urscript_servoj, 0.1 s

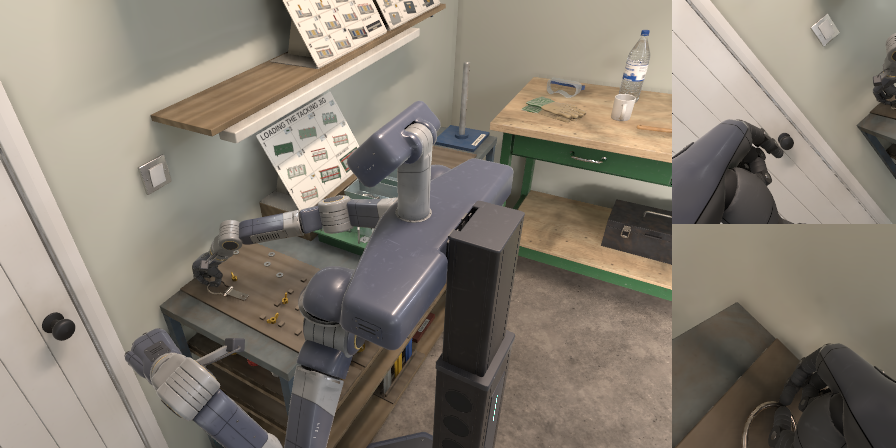R joints -6 74 -76 30 50 -50 34, 711 24 18, 0 0 -100, 99 17 0, 0, tips 18 36 106, 19 53 107, 7 44 66, -10 40 59, -21 40 53. L joints 98 55 -23 112 97 -98 -18, 329 430 311, 46 -13 -88, -85 23 -48, 51, tips 15 -2 124, 14 -92 125, 6 -44 74, -10 -40 66, -21 -39 59. Torso joints 577. Base. Camera -337 739 1038, 50 -65 -57, -82 -56 -7
servoj([-0.0994, 1.2837, -1.3279, 0.5320, 0.8749, -0.8727, 0.5921]) # right
rq_move(255) # right
set_thumb([0.018, 0.036, 0.106]) # right
set_index([0.019, 0.053, 0.107]) # right
set_middle([0.007, 0.044, 0.066]) # right
set_ring([-0.010, 0.040, 0.059]) # right
set_little([-0.021, 0.040, 0.053]) # right
servoj([1.7097, 0.9599, -0.3938, 1.9490, 1.6888, -1.7131, -0.3225]) # left
rq_move(119) # left
set_thumb([0.015, -0.002, 0.124]) # left
set_index([0.014, -0.092, 0.125]) # left
set_middle([0.006, -0.044, 0.074]) # left
set_ring([-0.010, -0.040, 0.066]) # left
set_little([-0.021, -0.039, 0.059]) # left
set_torso([0.577])
set_base([0.000, 0.000, 0.0000])

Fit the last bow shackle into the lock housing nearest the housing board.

servoj([-0.0876, 1.3072, -1.3167, 0.5608, 0.8770, -0.9116, 0.5911]) # right
set_thumb([0.019, 0.042, 0.103]) # right
set_index([0.020, 0.049, 0.104]) # right
set_middle([0.007, 0.044, 0.063]) # right
set_ring([-0.010, 0.041, 0.057]) # right
set_little([-0.021, 0.041, 0.051]) # right
set_thumb([0.015, -0.001, 0.124]) # left
set_base([0.000, 0.000, -0.0004])
